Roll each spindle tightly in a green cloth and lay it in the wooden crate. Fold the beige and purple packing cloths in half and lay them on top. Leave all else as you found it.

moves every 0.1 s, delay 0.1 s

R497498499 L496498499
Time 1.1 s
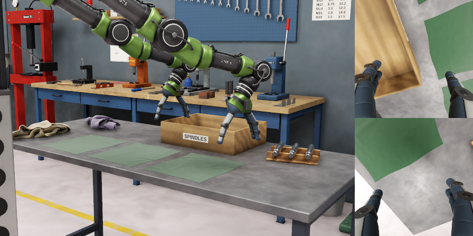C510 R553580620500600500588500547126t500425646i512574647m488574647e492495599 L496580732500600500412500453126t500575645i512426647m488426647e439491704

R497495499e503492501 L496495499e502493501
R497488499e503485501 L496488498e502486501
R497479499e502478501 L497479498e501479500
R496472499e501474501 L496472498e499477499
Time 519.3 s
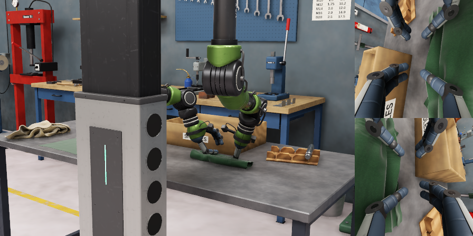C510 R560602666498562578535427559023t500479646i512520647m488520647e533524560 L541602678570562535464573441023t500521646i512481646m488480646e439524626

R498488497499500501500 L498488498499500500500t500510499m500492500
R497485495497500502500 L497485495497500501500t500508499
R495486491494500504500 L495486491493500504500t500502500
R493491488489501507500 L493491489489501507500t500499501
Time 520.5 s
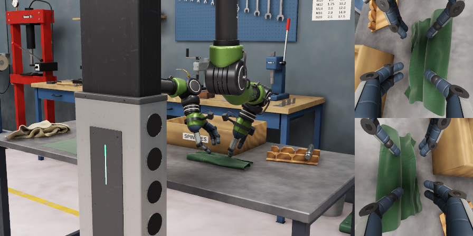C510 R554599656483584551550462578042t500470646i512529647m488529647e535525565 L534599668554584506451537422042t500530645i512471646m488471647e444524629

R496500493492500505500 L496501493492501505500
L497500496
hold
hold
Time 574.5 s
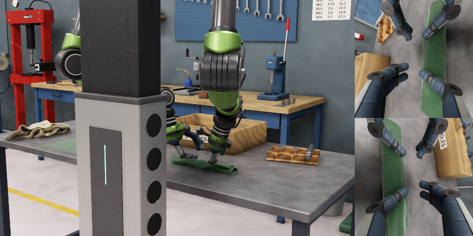C510 R537601639503566575544432558020t500482645i512519647m488519646e528518530 L519601652571566524456568442020t500519645i512481647m488481646e416518616

R508504510t500496501 L507504511t500504501
R510505513t500495501 L510504514t500505502
R512505516t500493501 L512504516t500506502
R513505516t500492502 L512504516
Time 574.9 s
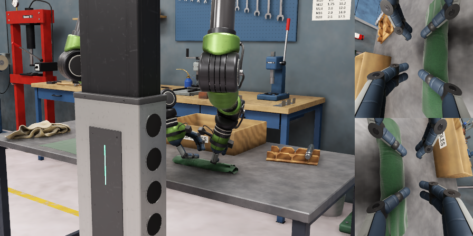C510 R539602641503566575544432558018t500484644i512519647m488519646e527519533 L521602655571566524456568441018t500517644i512481647m488481646e419519616

R513505516t500492502 L513505517t500507502
R512505516t500492502 L512505517t500508502
R512504515t500492502 L511505517t500508502
R511504514t500492502 L510504515t500508502
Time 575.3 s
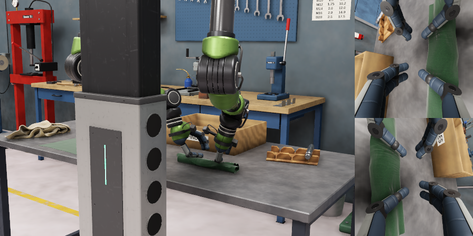C510 R543602647503567574545432559020t500481645i512519647m488519646e527521539 L525602660571567523456568441019t500518645i512481647m488481646e424521618

R509504512 L508505512t500508502
R507504508 L505504508
Rt500496500 L502504504
Rt500497500
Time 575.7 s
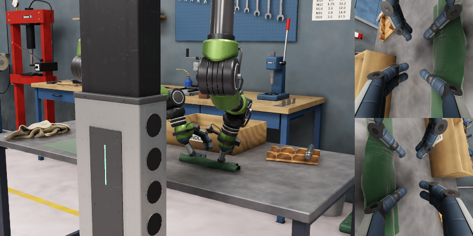C510 R546602651503567574545433559025t500477646i512519647m488519646e528522543 L528602664570567523455567441023t500521646i512481647m488481646e429522619

R500503500t500498500 L499503500
Rt500499500
Lt500504500
R500502500t500500499
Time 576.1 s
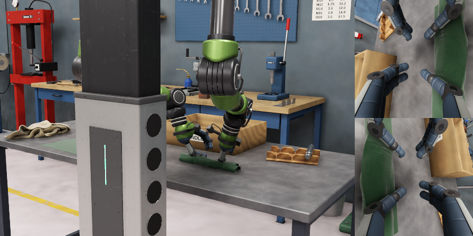C510 R547602651503567574545433559025t500477646i512519647m488519646e528522544 L529602665570567523455567441024t500523646i512481647m488481646e429522620

R500498500t500500499 L499498500t500503500
R500492499t500500499 L498493499
R498486497t500501500 L497486498t500502500
R496481495 L496481495
R492484489t500502500 L492483489t500497499
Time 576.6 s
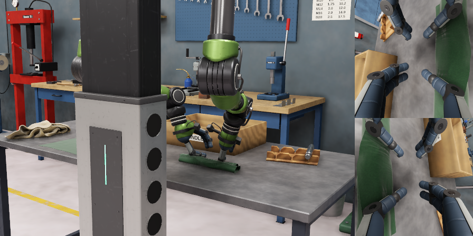C510 R547601651503567574544433559025t500477645i512519647m488519646e528522543 L529601665570567523455567441026t500525646i512481647m488481646e428522619

R488490484 L488490484t500496499
R486497482t500501500 L486498482
R487503483 L487503483t500498500
R491509488 L491509487
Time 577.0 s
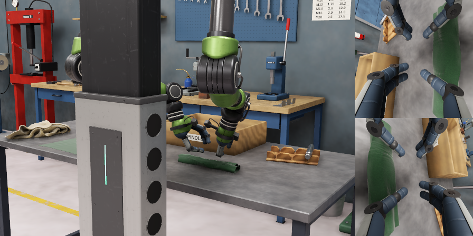C510 R544597647503567574544432559023t500479645i512519647m488519646e527520537 L525597661571567524456568442023t500522645i512481647m488481646e423521617

R495514493 L495513493
R498514497 L498514497
R500511499 L500512500
R501507502 L502507502
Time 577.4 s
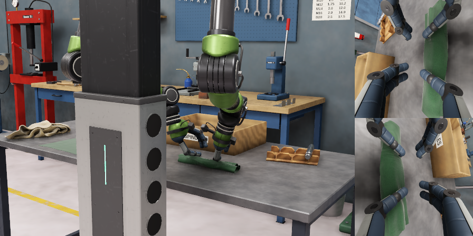C510 R541600644503566575544432558022t500479645i512519647m488519646e527520535 L523600658571567524456568442022t500521646i512481647m488481646e421520616

R503504504 L503505504
R506504508t500497501 L506504508
R510504512t500496502 L508504512t500505501
R512504515t500495502 L511505515t500506502
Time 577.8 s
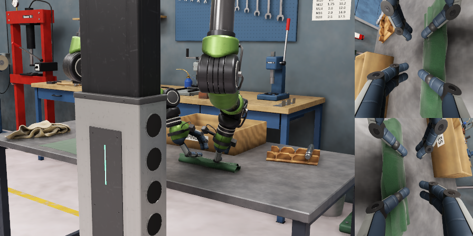C510 R542601645503566575544432558019t500483644i512519647m488519646e527520537 L524601659571566524456568442018t500517644i512481647m488481646e423520617

R512504516t500494502 L511505517t500507502
R512505516t500493502 L511505517t500508502
R512505516t500493502 L511505516t500508502
R512504516t500493501 L511505516t500509502
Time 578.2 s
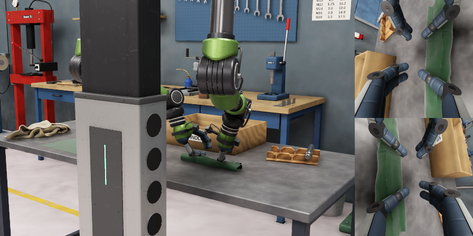C510 R546602650503566575544432559020t500482645i512519647m488519646e528522542 L528602664571567523456568441019t500517645i512481647m488481646e428522619

R512504515t500493501 L511505515
R510504513 L509504513t500508502
R507503510t500495501 L507504510
R504503505 Lt500506501
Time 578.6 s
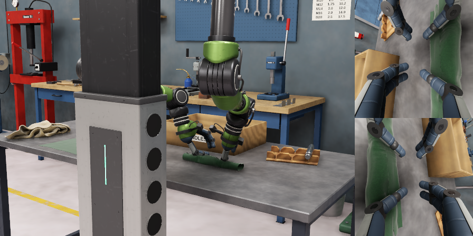C510 R550602655503567574544433559024t500478646i512519647m488519646e529523548 L532602669571567523455567441023t500521646i512481647m488481646e433523621

Rt500498500 L501503503
Lt500504500
Rt500499500 Lt500503500
Rt500499500 Lt500502500
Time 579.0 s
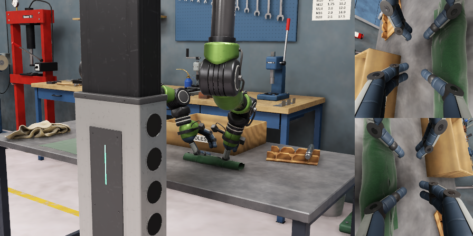C510 R551603657503567574545433559025t500477646i512519647m488519646e530523550 L533603670571567523455567441025t500524646i512481647m488481646e435523622

Rt500499500 Lt500501500
Rt500500499
R499500499 L499499499t500501500
R499495499 L499494499t500500501
R498488498t500499500 L498488498t500500501
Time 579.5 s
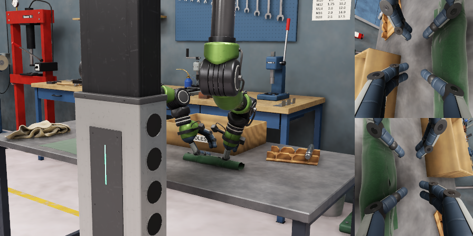C510 R551603657503567574544433559023t500479645i512519647m488519646e530523550 L533603671571567523455567441024t500523646i512481647m488481646e435523622

R497482496 L497482496t500499500
R494481492t500501500 L493482491t500498499
R490487485 L489486486t500498499
R487494482 L486493482
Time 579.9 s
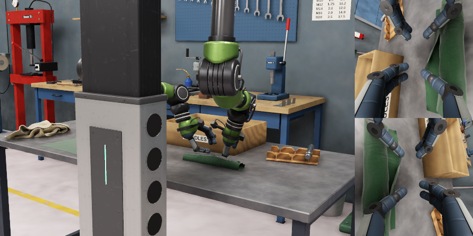C510 R550598656503567574544432559024t500478645i512519647m488519646e529523547 L532598670571567524456568441024t500522646i512481647m488481646e432523621

R485500481t500501500 L486500481
R488506485 L488506484
R492512489 L492512490
R496514495 L496514495
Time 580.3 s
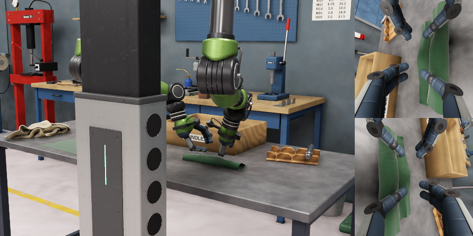C510 R546597650504567575544432559023t500479645i512519647m488519646e527521541 L528597664571567524456568442023t500521646i512481647m488481646e427522618

R498513498 L499513499
R500509501 L501509501
R503505503 L502506503
R505504506t500498501 L504504506
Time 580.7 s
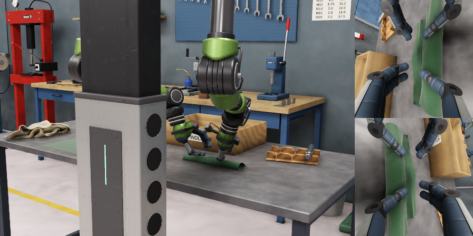C510 R545601649503566575544432558020t500481644i512519647m488519646e528521541 L527601663571566524456568442020t500518645i512481647m488481646e426522618

R508504510t500496502 L507504510t500504501
R511504514t500495502 L510504514t500505501
R512505516t500494502 L512504516t500506502
R513505516t500493502 L512504516t500507502
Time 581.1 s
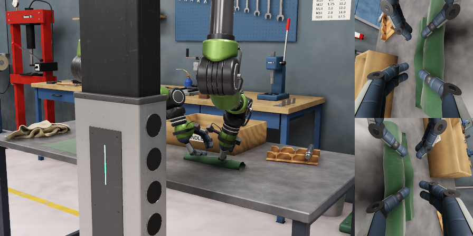C510 R547602652503566575544432558018t500484644i512519647m488519646e528522544 L529602666571566524456568442018t500517644i512481647m488481646e430522620

R512505516t500492502 L512505516t500508502
R512505515t500491503 L511505516t500509502
R512505515t500490503 L511505516t500509503
R511505514 L510505515t500509503
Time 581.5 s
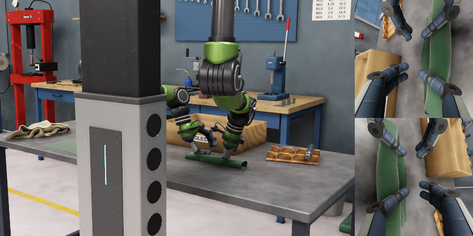C510 R551602657503567575544432559019t500482645i512519647m488519646e530523550 L533602671571567523456568441019t500518644i512481647m488481646e435523623

R509504511t500491502 L508505512t500509502
R506504507 L505505508t500508502
hold
Rt500495500
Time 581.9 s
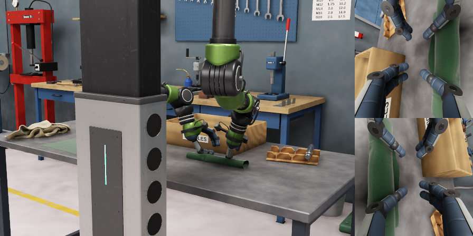C510 R555602661503567574545433559024t500478647i512519647m488519646e531524555 L537602675570567523455567441023t500521646i512481647m488481646e439524625

hold
Rt500497499 Lt500505500
Lt500504500
Rt500498500
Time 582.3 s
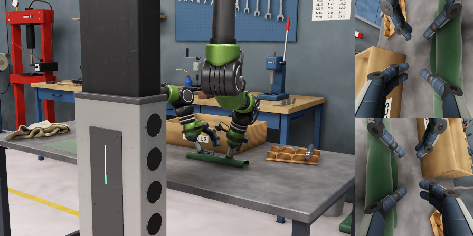C510 R555602662503567574545433559025t500477646i512519647m488519646e531524556 L537603676570567523455567441025t500523647i512481647m488481646e440524626

Lt500503500
Rt500496500i500502500m500502500 Li500499500m500499500
R499501499t500487500i500510500m500510500 L499500498t500512499i500490500m500490500
R499496498t500480499i500515500m500515500 L499496498t500520499i500485500m500485500
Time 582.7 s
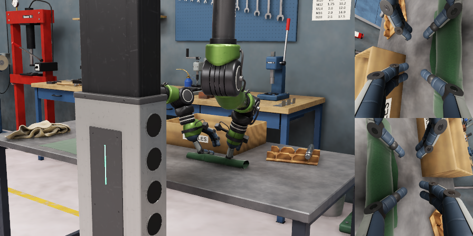C510 R555602662503567574545433559024t500478646i512519647m488519646e531524556 L537603676571567523455567441024t500522646i512481647m488481646e440524626

R498491496500500500500t500479499 L497490497500500500500t500521498
R497486494499500501500t500483499 L496486495498500501500t500517499
R494486491495500504500t500490499i500503500m500503500 L493486491495500504500t500511499
R491490487491500507500t500497500 L490490487490500507500t500504500
